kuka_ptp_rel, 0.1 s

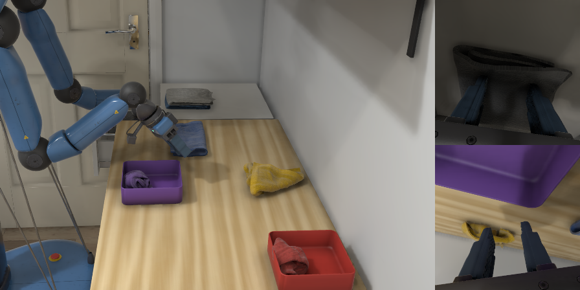R joints -5 3 124 -4 -89 -20, 551 -187 883, 62 -1 -78, -32 91 -26, 37. L joints 38 12 66 10 -64 -37, 470 471 590, 29 2 -96, -6 100 0, 54. Torso joints 591. Base. Camera 453 -1630 1590, 13 89 -43, 99 -12 3

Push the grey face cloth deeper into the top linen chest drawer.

L: PTP_REL {A1 -0.12, A2 0.77, A3 -1.56, A4 1.83, A5 2.30, A6 -1.86}
L: GRIP(53.6)
